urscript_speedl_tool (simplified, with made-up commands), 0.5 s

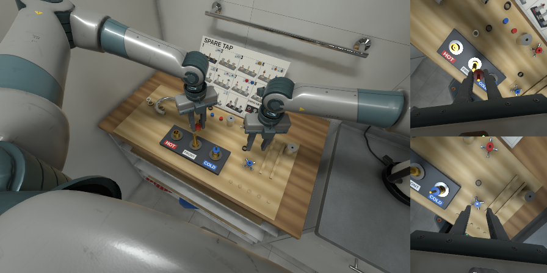R 187 595 346, 1 100 0, 100 -1 0, 42. L -28 576 426, 0 100 0, 93 0 37, 27. Base. Head 24 56. Camera 739, 0 83 55, 100 0 0

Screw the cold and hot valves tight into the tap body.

right: speedl(in_tool([0.046, -0.199, 0.001, -0.01, 0.00, -0.50]), a=5)
right: rq_move(170)
left: speedl(in_tool([0.123, -0.119, 0.100, 0.00, 0.00, 0.00]), a=5)
left: rq_move(228)
set_base([0.000, 0.000, 0.000])
set_head([0.00, 0.00])
